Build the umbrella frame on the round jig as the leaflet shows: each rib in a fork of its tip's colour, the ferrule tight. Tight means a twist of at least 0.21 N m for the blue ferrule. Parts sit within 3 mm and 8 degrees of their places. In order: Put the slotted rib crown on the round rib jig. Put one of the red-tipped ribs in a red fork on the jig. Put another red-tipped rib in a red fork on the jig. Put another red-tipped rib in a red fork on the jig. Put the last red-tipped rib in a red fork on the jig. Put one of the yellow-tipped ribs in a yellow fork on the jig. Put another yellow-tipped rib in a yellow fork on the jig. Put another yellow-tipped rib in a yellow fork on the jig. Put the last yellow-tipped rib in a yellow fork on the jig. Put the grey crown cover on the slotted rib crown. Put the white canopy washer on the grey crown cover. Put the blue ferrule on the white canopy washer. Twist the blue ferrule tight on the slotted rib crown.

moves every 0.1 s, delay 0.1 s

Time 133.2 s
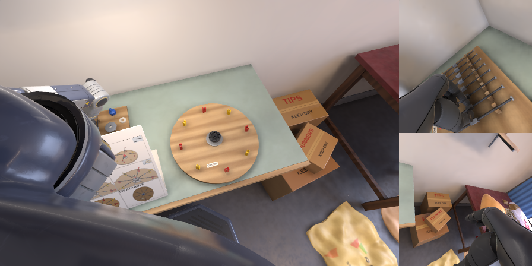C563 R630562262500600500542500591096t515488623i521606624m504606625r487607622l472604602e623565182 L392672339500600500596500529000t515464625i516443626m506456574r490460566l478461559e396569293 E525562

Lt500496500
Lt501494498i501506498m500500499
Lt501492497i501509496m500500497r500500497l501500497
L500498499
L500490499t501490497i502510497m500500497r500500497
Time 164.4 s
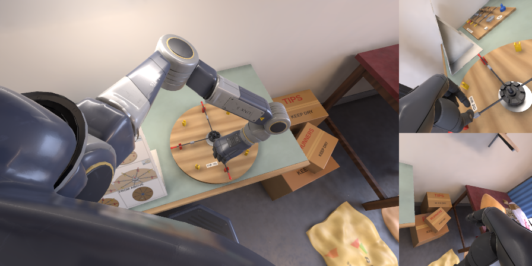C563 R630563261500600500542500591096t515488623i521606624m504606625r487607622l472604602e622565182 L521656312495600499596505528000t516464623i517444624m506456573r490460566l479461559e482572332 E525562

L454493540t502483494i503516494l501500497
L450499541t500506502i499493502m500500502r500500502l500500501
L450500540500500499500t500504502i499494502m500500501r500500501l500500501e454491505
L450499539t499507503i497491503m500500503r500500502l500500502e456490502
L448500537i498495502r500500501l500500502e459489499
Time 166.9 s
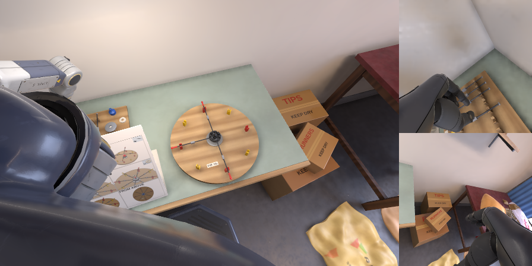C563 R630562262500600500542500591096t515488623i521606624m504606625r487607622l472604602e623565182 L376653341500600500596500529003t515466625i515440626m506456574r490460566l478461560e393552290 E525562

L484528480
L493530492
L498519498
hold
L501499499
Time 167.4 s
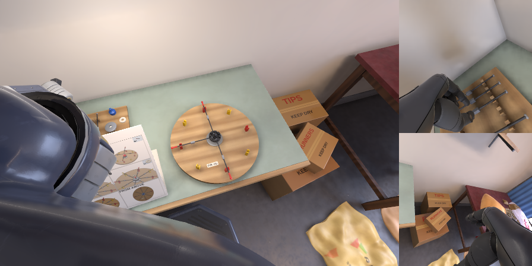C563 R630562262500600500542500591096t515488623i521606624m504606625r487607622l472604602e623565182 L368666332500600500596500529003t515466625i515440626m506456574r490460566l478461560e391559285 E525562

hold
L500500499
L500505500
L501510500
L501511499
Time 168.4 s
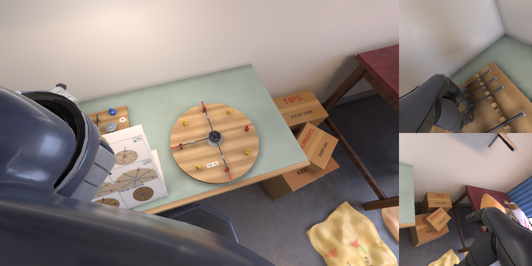C563 R630562262500600500542500591096t515488623i521606624m504606625r487607622l472604602e623565182 L368672332500600500595500530003t515466625i515440626m506456574r490460566l478461560e392564287 E525562

hold
hold
hold
L501499498
hold
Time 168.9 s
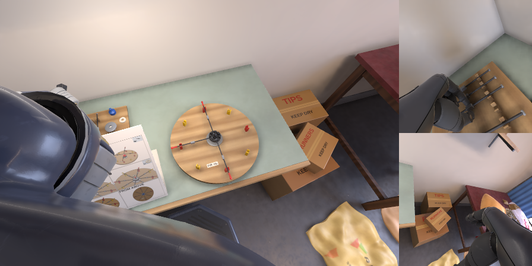C563 R630562262500600500542500591096t515488623i521606624m504606625r487607622l472604602e623565182 L369672332500600500596500530003t515466625i515440626m506456574r490460566l478461560e392564287 E525562

hold
hold
Lt500498500i500502500
Lt500494500i501505500
Li501506500
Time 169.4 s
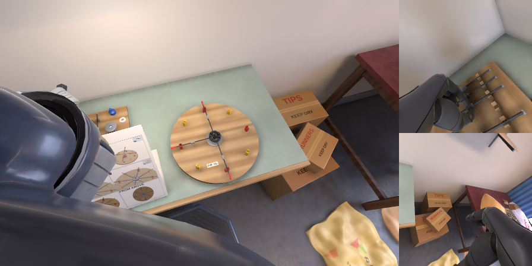C563 R630562262500600500542500591096t515488623i521606624m504606625r487607622l472604602e623565182 L369672332500600500596500530000t515464625i516442626m506456574r490460566l478461560e392564287 E525562

Lt500494500i501506500
Lt500498499i500504499
Lt500494498i501508497m500500498r500500498l500500498
Lt500493497m500500497r500500497l501500497
L500493499t501491497i502509497m500500497
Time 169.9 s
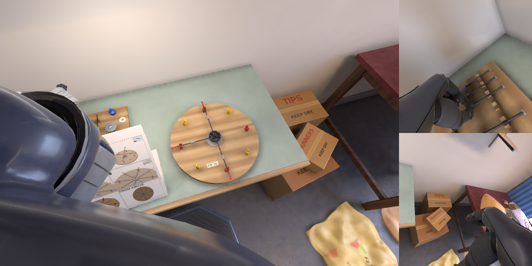C563 R630562262500600500542500591096t515488623i521606624m504606625r487607622l472604602e623565182 L369672332500600500596500530000t515462625i516444626m506456573r490460565l478461559e392563287 E525562

L500483499m500500497r500500497l501499497
L501473499500499500500t501492498m500500497r500500497e496484493
L504467499500497500500i501509497m500500497l500500498
L516466500500494500500m500500497r500499498l500500498
L533469501500491500500
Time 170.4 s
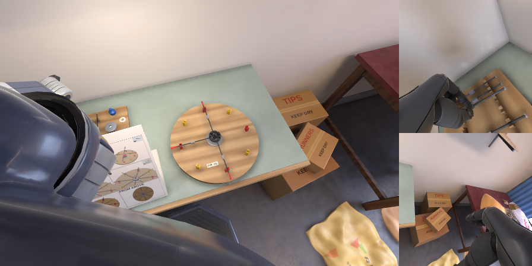C563 R630562262500600500542500591096t515488623i521606624m504606625r487607622l472604602e623565182 L372658332500600500594500534000t515462625i516444626m507456568r490460560l479460555e391554284 E525562

L548479501500489500500m500499498r500499498l500499498
L557490501500488500500
L561497502499487500500
L561500502499486500500
L561501501500485500500e514519527
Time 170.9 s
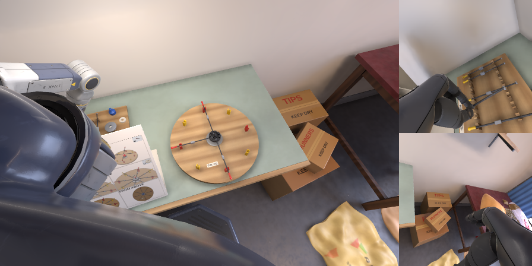C563 R630562262500600500542500591096t515488623i521606624m504606625r487607622l472604602e623565182 L398652333499600500585501552000t515462625i516444626m507455566r490459559l479459553e394552293 E525562

L561500501500484500500
L560500501499483500500
L560500502499483500500
L560500502499483500500
L560500501500483499500
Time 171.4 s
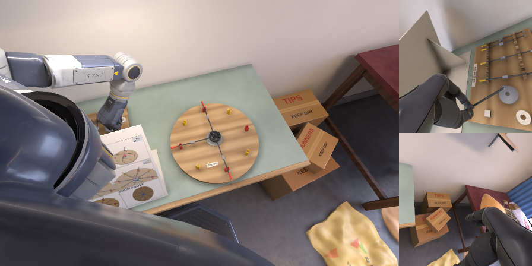C563 R630562262500600500542500591096t515488623i521606624m504606625r487607622l472604602e623565182 L431652334498600499565502576000t515462625i516444626m507455566r490459559l479459553e404562308 E525562

L559500501500483499500e527522521
L559500501500483500500e531512524
L559500501499482500500e535505526
L559499502500482500500e534509521
L559500502500483499500e533513516
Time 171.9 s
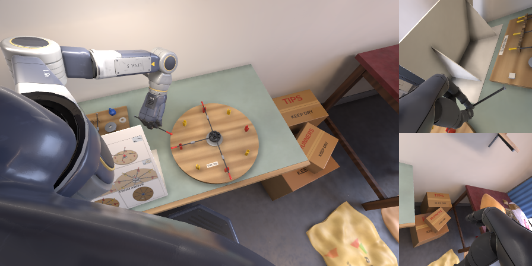C563 R630562261500600500542500591096t515488623i521606624m504606625r487607622l472604602e623565182 L467652335498600497534503594000t515462625i516444626m507455566r490459559l479459553e423572324 E525562

L559500502500483499500
L559500502500483499500
L559500502500484499500
L559499502500484500500
L559499502500484500500
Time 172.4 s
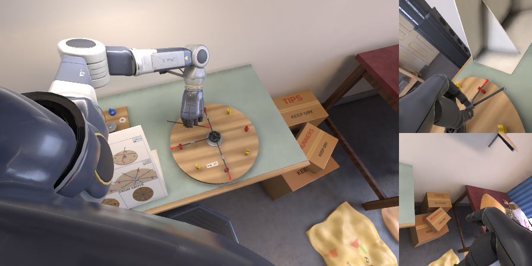C563 R630563261500600500542500591096t515488623i521606624m504606625r487607622l472604602e622565182 L497652336499600496506504600000t515462625i516444626m507455566r490459559l479459553e439577330 E525562

L559500502500485499500
L559500503501486499500
L558500502501488499500
L556501502501489499500
L545508502501490499500e539511493
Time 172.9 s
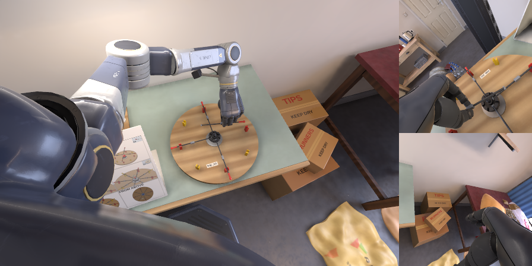C563 R630563261500600500542500591096t515488623i521606624m504606625r487607622l472604602e622565182 L533652338500600495478505597000t515462625i516444626m507455566r490459559l479459553e468580332 E525562

L532518502501492499500e533514490
L516525502e525512490
L505526501501499499500e518510491
L499518500
L498507500
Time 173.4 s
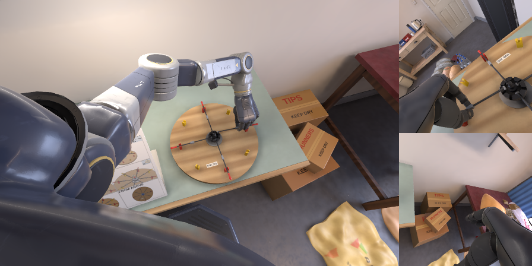C563 R630563261500600500542500591096t515488623i521606624m504606625r487607622l472604602e622565182 L542663338501600495471505596000t515462625i516444626m507455566r490459559l479459553e479585328 E525562

hold
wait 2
Lt502492498r499499499
L498499500
hold
L498499500
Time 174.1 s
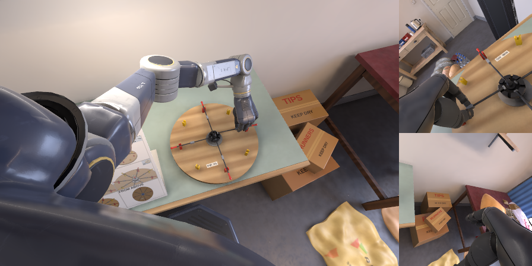C563 R630563261500600500542500591096t515488623i521606624m504606625r487607622l472604602e622565182 L542664338501600495471505596000t515462625i516444626m507455566r490458558l478459553e479586327 E525562

hold
hold
L499503499500498499500
L499507498500496499500
L499508498500497499500
L499506499
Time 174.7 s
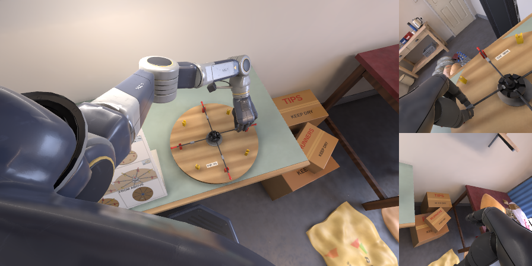C563 R630563261500600500542500591096t515488623i521606624m504606625r487607622l472604602e622565182 L542666338502600495468505595000t515462625i516444626m507455566r490458558l478459553e478587327 E525562

L499504500
L499503499
L499502499
hold
hold
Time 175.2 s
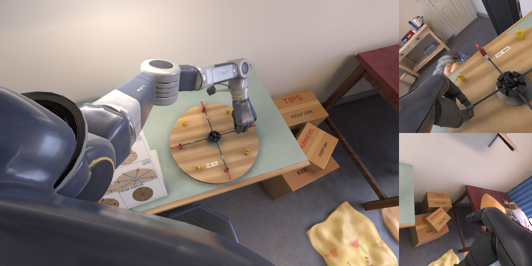C563 R630563261500600500542500591096t515488623i521606624m504606625r487607622l472604602e622565182 L542668339503600495468505594000t516462625i516444626m507455566r490458558l478459553e480588326 E525562

Lt501494498i501506498
Lt500498499i500502499
Lt500501500i500499500
Lt500502500i500498500
Lt500503500i500497500
Lt500504500i499496500
Lt500506500i499495500m500501503r500500502l500500502
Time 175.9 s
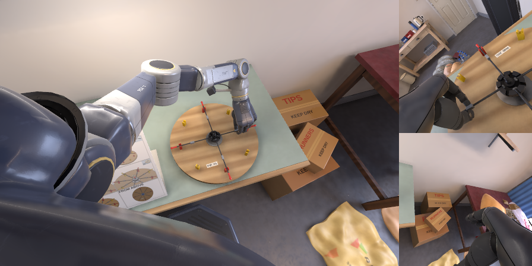C563 R630563261500600500542500591096t515488623i521606624m504606625r487607622l472604602e622565182 L542668338503600495468505594001t515465625i516442626m507455566r490458558l478459553e480588326 E525562

Lt500504500m500502504
Lm500500503r500501506l501502505
Lm500500502l501501504
Lm500500502r500501505l501501504
Li500501500m500500502r500500502l500500502
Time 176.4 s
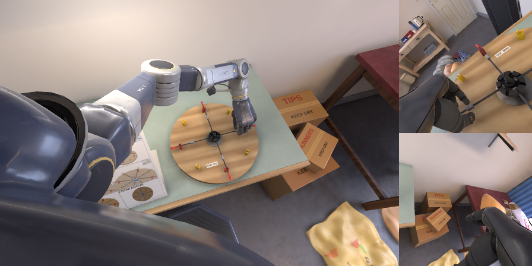C563 R630562261500600500542500591096t515488623i521606624m504606625r487607622l472604602e622565182 L542668338503600495468505594007t515469625i515437626m507456570r490459564l479461558e480588326 E525562

Lt500499500m500500502r500500502
Lm500500502
Lm500500502
L498497499t500498500i500502500m500500502
L498485499500501500500
L495472500500502500500
L483465500500506500500
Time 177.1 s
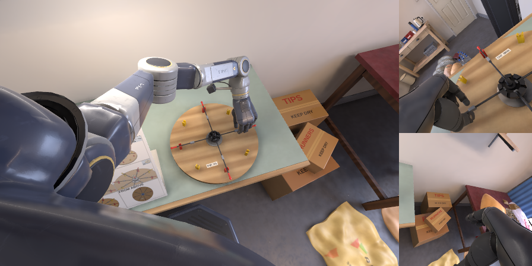C563 R630563261500600500542500591096t515488623i521606624m504606625r487607622l472604602e622565182 L541662338503600495469505595003t515467625i516440626m507456574r490459566l478461559e476586328 E525562

L468467500500510500500
L453479500500513500500
L444491500500514500500
L440498500500516500500
L440500501500518500500
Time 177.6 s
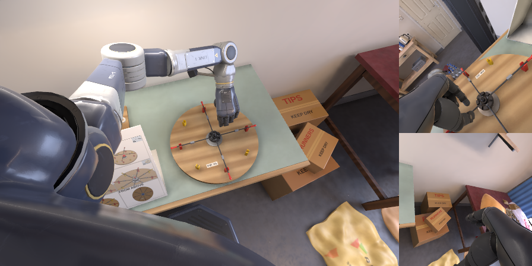C563 R630562261500600500542500591096t515488623i521606624m504606625r487607622l472604602e622565182 L517652339502600496493504600003t515467625i516440626m507456574r490459566l478461559e455581332 E525562

L440500501500519501500
L441500501501519501500
L441500500501519501500
L441500500500520500500
L441500501500521500500
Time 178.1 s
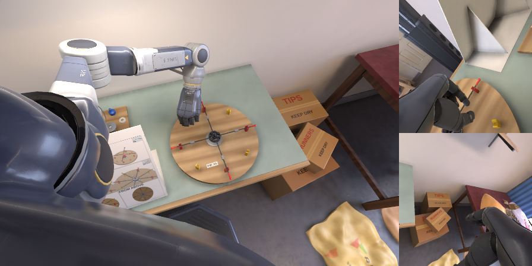C563 R630562261500600500542500591096t515488623i521606624m504606625r487607622l472604602e622565182 L485652339501600497528502596003t515467625i516440626m507456574r490459566l478461559e436576329 E525562

L441501501500521501500
L441500501500521501500
L442500501501520500500
L442500501501520500500
L442500500501520500500
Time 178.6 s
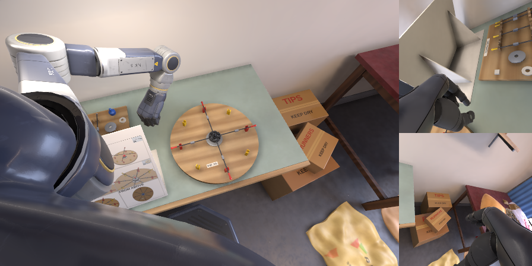C563 R630562261500600500542500591096t515488623i521606624m504606625r487607622l472604602e623565182 L453653340500600499563501578003t515467625i516440626m507456574r490459566l478461559e418568321 E525562

L442500500500520500500
L441500500500519500500
L441500501501518500500e473484475
L441500501501517500500
L441500500501517500500
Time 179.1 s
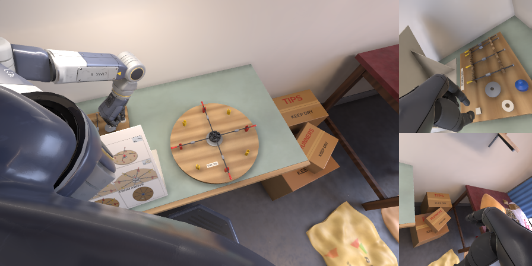C563 R630562261500600500542500591096t515488623i521606624m504606625r487607622l472604602e623565182 L425653340500600500584500554003t515467625i516440626m507456574r490459566l478461559e406560311 E525562

L443502500500516500500
Re500500500 L451511500500513500500e484503476
L462521500501510500500e487517478
L478529500501507500500e495523489
L492529500501504501500e501527497
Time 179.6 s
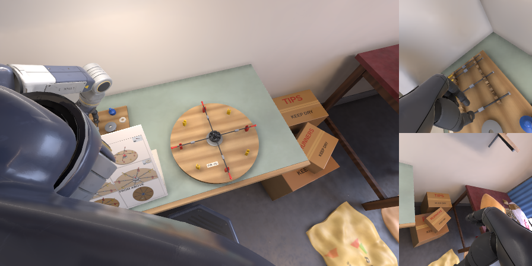C563 R630562262500600500542500591096t515488623i521606624m504606625r487607622l472604602e623565182 L399659341501600500595499532003t515467625i516440626m507456574r490459566l478461559e396557298 E525562

L500519500e502517500
Le501508500
L500499499500500500500
L500499498
hold
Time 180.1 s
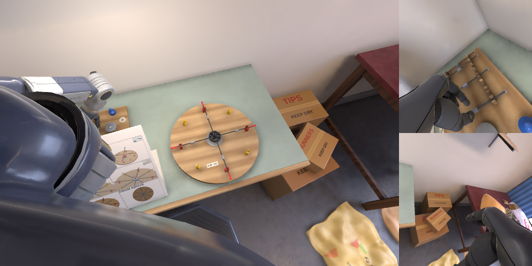C563 R630562262500600500542500591096t515488623i521606624m504606625r487607622l472604602e623565182 L398666341500600500596500529003t515467625i516440626m507456574r490459566l478461559e396565297 E525562

hold
hold
L501500499
L501500499
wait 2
L500505500
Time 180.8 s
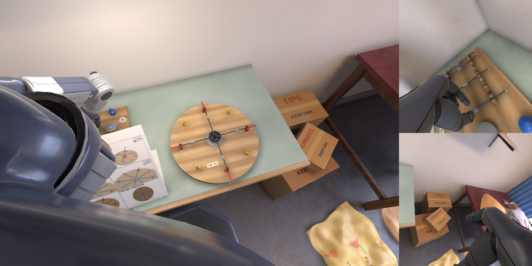C563 R630562262500600500542500591096t515488623i521606624m504606625r487607622l472604602e623565182 L398666341500600500596500529003t515467625i516440626m507456574r490459566l478461559e396565297 E525562

L500510500
L500511500e502511500
L500509500e501512497
L500508499e501511497
L499506499e500510495
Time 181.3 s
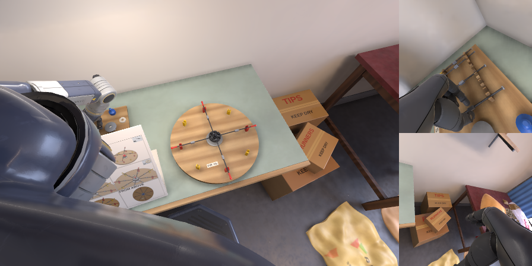C563 R630562262500600500542500591096t515488623i521606624m504606625r487607622l472604602e623565182 L398671341501600500596500529003t515467625i516440626m507456574r490459566l478461559e397570296 E525562

hold
hold
hold
Lt500495500i501506500
Lt500494500i501507500
Lt500494499i501507499
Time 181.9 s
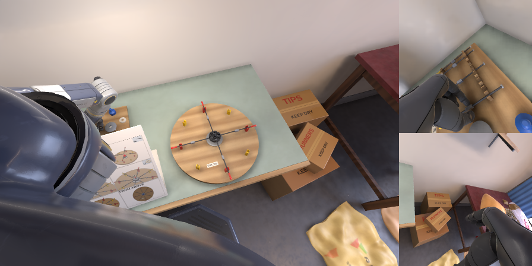C563 R630562262500600500542500591096t515488623i521606624m504606625r487607622l472604602e623565182 L398672341500600500596500529000t515464625i516442626m507456574r490459566l478461559e397572296 E525562

Lt500498499
Lt500494497i501508497m500500499r500500499
Lt500492497i501509497m500500497r500500497l501500497
L501498499
L501490499m500500497r500500497
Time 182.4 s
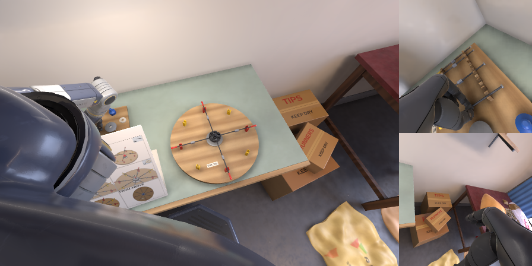C563 R630562262500600500542500591096t515488623i521606624m504606625r487607622l472604602e623565182 L398672341500600500596500529000t515463624i516445626m507456572r490459564l479461558e397572296 E525562

L500480499m500500497r500500497l500500498
L501471500500501500500t501493498m500500497l500500498
L506466500500503500500m500500497r500500497l500499498
L521466501500505500500
L538470503500507500500m500500497r500499498l500499498e504489510
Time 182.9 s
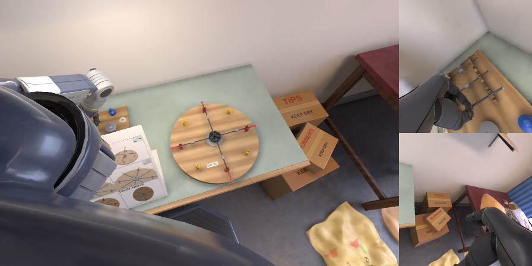C563 R630562262500600500542500591096t515488623i521606624m504606625r487607622l472604602e623565182 L400661341500600500596500527000t515463624i516445626m507456568r490460561l479460555e395564294 E525562

L552482505500508501500
L559493506500510501500
L561499505499511500500
L561500503500511500500
L561500500500511501500e530513532
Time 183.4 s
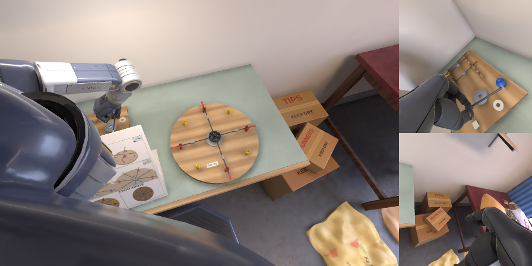C563 R630562262500600500542500591096t515488623i521606624m504606625r487607622l472604602e623565182 L427652344499600500599501511000t515463624i516445626m507456565r490459559l478459553e402563306 E525562

L561499497500512501500e535516531
L561499495500512500500e538515529
L560500493500512500500e541514527
L560500489500513500500
L559500484500513501500e551503526
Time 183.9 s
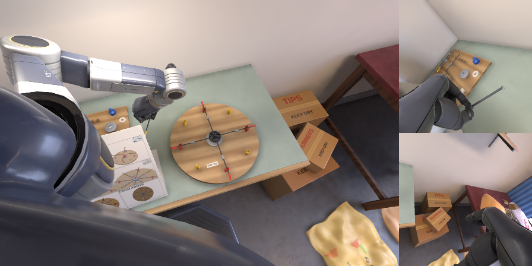C563 R630562261500600500542500591096t515488623i521606624m504606625r487607622l472604602e623565182 L460652343497600500599503489000t515463624i516445626m507456565r490459559l478459553e421570323 E525562

L557500479500512501500e557495525
L554499475501511500500e560493520
L551499468500511500500e560493514
L547499462500510500500e561497507
L540500458500509500500e561497501
